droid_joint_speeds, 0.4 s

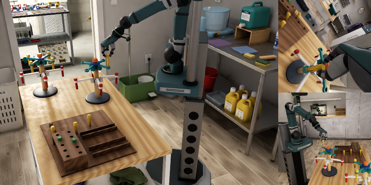R joints -11 -13 131 23 -24, 461 81 331, 12 -22 -97, 86 50 -1, 10, tips 16 29 124, 15 63 125, 7 45 63. Torso joints 668. Base. Camera -40 1785 978, 15 -88 -46, -98 -17 0

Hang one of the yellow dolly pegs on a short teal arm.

[0.01, 0.16, 0.19, -0.35, -0.01, 1.00, 0.000, 0.000, 0.000, 0.000, 0.000, 0.000, 0.000, 0.000, 0.000, 0.000, 0.000, 0.000, 0.000]
